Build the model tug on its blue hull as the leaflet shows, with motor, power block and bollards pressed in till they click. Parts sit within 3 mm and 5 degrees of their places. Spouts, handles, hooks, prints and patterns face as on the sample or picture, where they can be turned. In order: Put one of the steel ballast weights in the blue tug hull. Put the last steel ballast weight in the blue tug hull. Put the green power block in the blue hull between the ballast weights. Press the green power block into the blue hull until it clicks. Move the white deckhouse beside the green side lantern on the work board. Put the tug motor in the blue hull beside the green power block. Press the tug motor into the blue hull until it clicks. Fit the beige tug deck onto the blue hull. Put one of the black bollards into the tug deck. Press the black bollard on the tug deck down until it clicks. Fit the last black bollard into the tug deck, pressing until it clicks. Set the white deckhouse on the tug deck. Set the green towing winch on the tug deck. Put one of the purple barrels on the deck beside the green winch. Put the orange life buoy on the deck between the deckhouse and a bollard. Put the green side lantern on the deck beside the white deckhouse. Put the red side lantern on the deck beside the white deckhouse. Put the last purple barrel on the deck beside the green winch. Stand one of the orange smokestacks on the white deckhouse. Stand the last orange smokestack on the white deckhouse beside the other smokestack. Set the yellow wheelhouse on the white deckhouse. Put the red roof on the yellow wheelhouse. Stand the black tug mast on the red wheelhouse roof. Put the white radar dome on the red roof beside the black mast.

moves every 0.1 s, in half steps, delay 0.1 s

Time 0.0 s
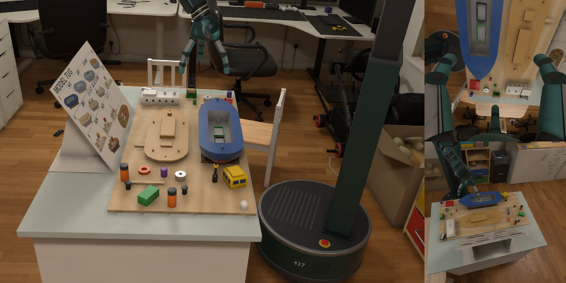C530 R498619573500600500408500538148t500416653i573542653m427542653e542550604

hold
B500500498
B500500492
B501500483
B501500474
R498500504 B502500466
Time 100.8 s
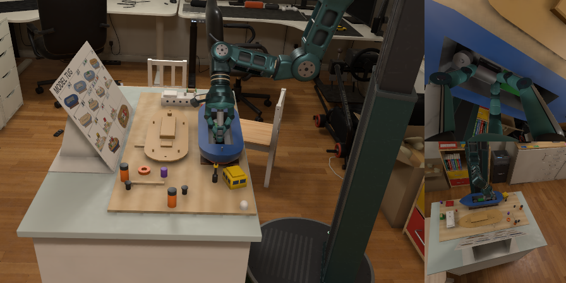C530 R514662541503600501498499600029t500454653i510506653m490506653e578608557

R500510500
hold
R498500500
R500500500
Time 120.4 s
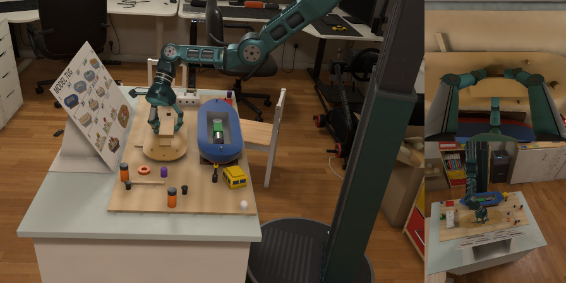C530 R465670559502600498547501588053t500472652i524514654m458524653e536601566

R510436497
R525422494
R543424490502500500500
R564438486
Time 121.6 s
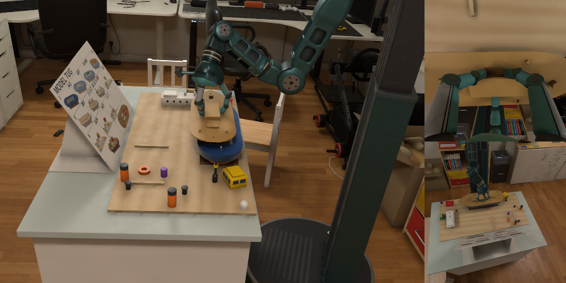C530 R504647550501600501548499588053t500472652i524514654m458524653e568621560

R522510496
R508508499
hold
R500500500500500498500
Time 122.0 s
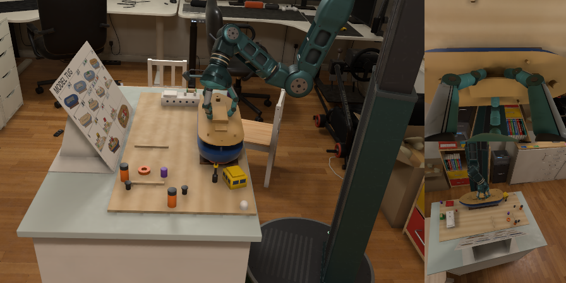C530 R509649549501600501548499588053t500472652i524514654m458524653e575622559

hold
hold
R500500500502500502500
R500500500504500502500
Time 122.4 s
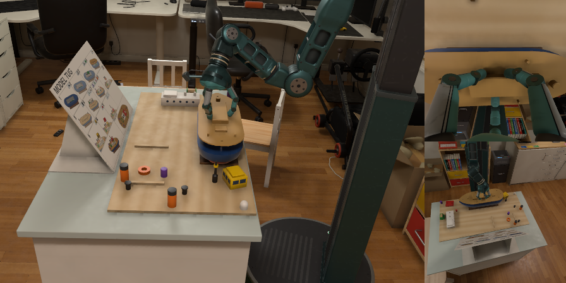C530 R509649549502600501548498588053t500472652i524514654m458524653e574622559

R500502500506500503500
R500502500
R500502498502500502500
hold
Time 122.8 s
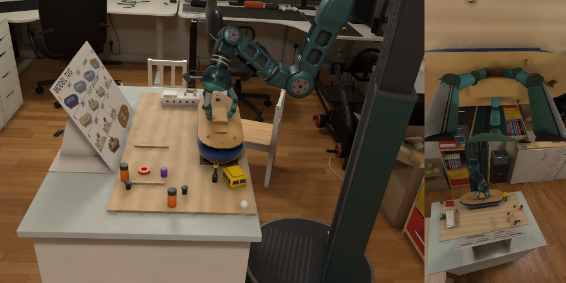C530 R509650549500600504548497588053t500472652i524514654m458524653e575623558

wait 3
R502500500
R502502500
R500504500
R500506500
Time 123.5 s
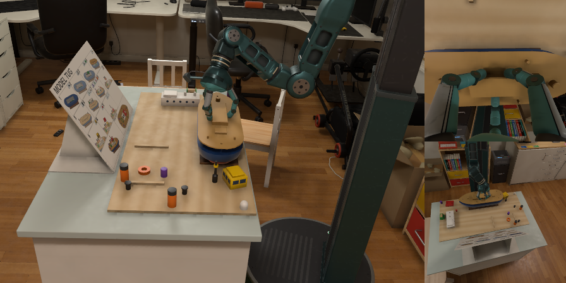C530 R509650549499600504548497588053t500472652i524514654m458524653e576623558

R500508500
R500510500
R500510500
R502510500
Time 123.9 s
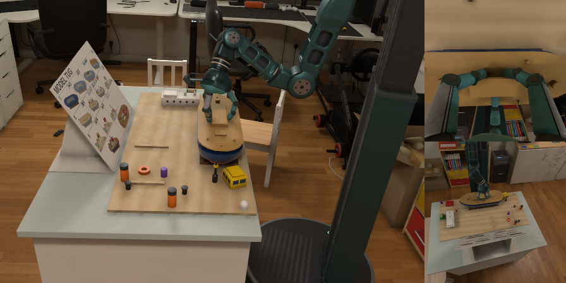C530 R509652549500600504548497588053t500472652i524514654m458524653e577623558

R502510500
R500512500
R500508500
hold
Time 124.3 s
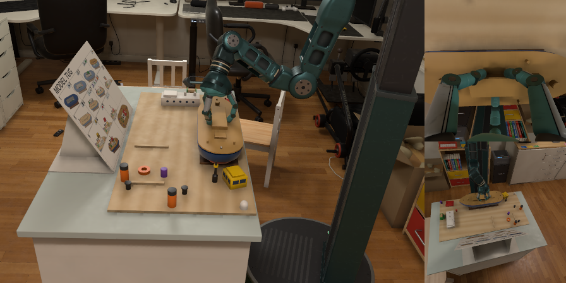C530 R509655549500600504548497588053t500472652i524514654m458524653e578623558

hold
Rt500490500i508505500m493504500
Rt500485500i510506500m489506500
Rt500485499i509505499m485509499
R502502500t500494499i506504499m494504499
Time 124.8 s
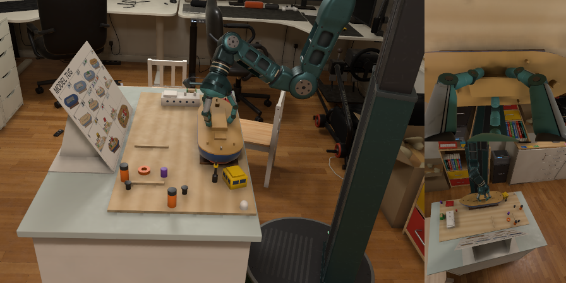C530 R509655549499600504548497588066t500464652i529517654m453527653e578623558

Rt500503500i501500499m502499499
R500502500t500506501i499499500m506497500
Ri498499499m505497500
hold
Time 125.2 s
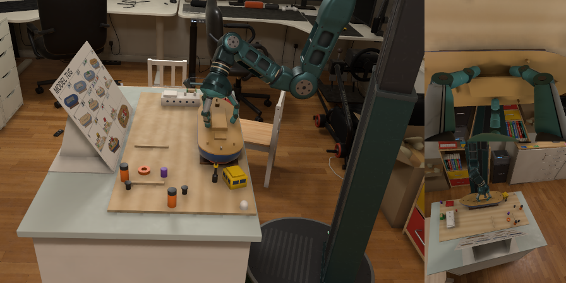C530 R509655549500600504548497588075t500461652i534519653m449529652e578623558

hold
hold
R500488500
R500478500
R500476500
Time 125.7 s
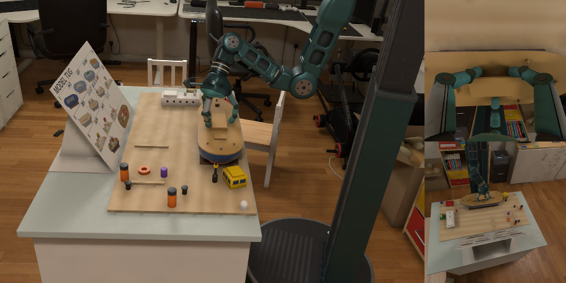C530 R509654549500600504548497588070t500463652i532519652m451528652e578623558

R500480500
hold
R500496500
hold
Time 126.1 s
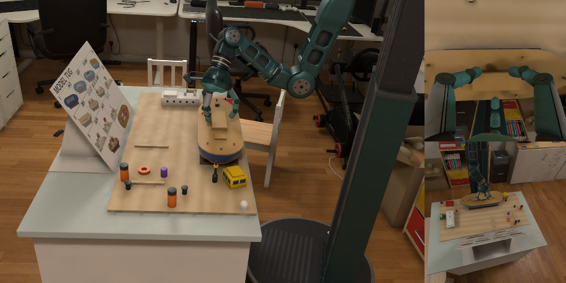C530 R509650549499600504548497588070t500463652i532519652m452528652e576623558

hold
R500488500t500505500i496497500m505497500
R498476496502498500500t500511500i491495500m510494500
R494464479500496500500t500512500i490494500m510494500
R487458461500492500500t500505500i491495500m510494500
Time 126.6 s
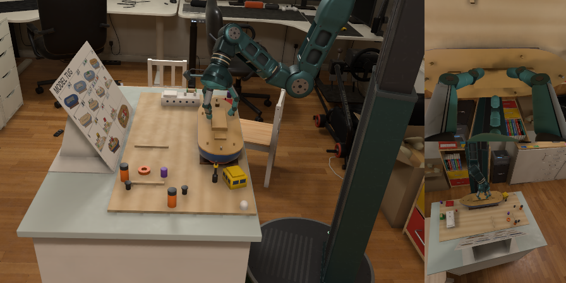C530 R509647549499600504547496588056t500470652i527515652m458524652e575622558

R482470434498486500500t500505500i496498500m510494500
R476488411498482500500i497498500m510494500
R473508399498478498500m510494500
R471518395498478500500m510494500
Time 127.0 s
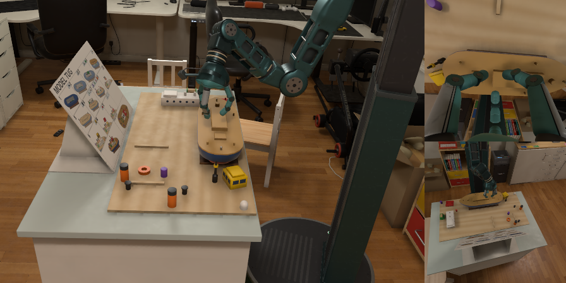C530 R505642534499600504538497592038t500477652i521512652m469518653e568620555

R472522393498476500500t500501500m502499500
R472522393498476500500t500507497i490494496m507496497
R472522393496476500500t500499500i500500501m502499500
R472524393496478500500t500498501i502501501m503498501
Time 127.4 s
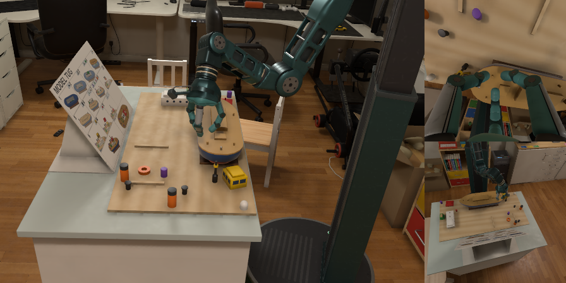C530 R499647512500600503522497598026t500481651i516509651m477513651e561617547

R472524393496476500500m502499501
R471524395498476500500
R473528401498478502500m502499500
R474536409496482502500
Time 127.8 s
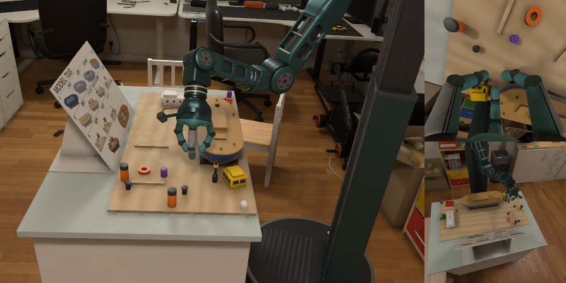C530 R493652490501600502505498600030t500477653i519511653m479512652e553611537

R480542434496486500500
R486544457498492500500
R494538481
R499528494498498502500
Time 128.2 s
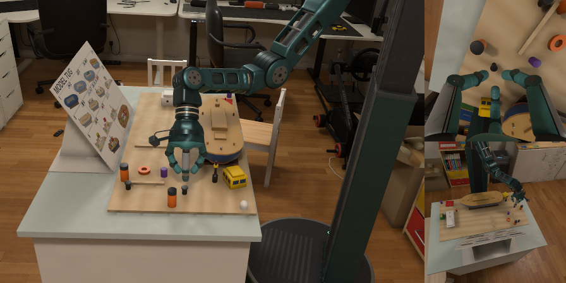C530 R490660477501600501497499600029t500477653i520511653m480511653e546603528

R500514500
hold
hold
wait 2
R500506500
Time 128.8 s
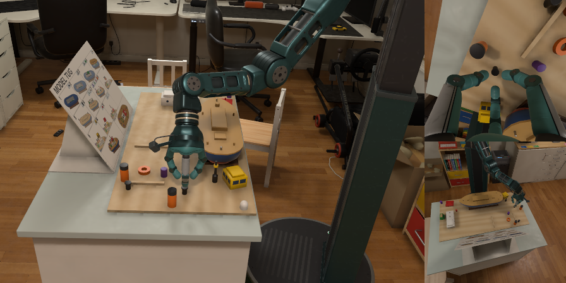C530 R490663477500600500496500600029t500477653i520511653m480511653e546603528

R500512500
R500524500
R498532500
R500536500
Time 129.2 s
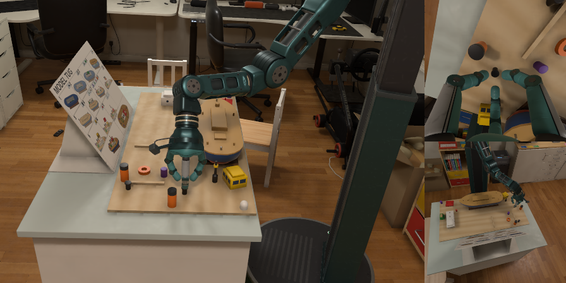C530 R490666477500600500496500600029t500477653i520511653m480511653e546603528

R498532500
R500522500
R500514500
hold
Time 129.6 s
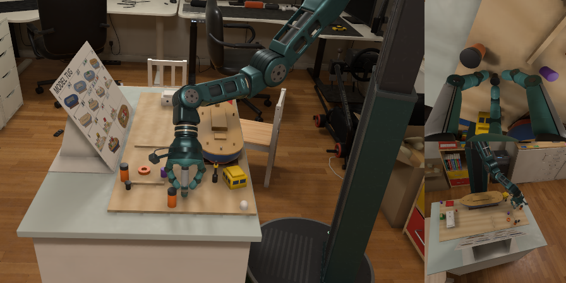C530 R489672477500600500496500600029t500477653i520511653m480511653e545601527

hold
hold
Rt500506500i495497500m505497500
hold
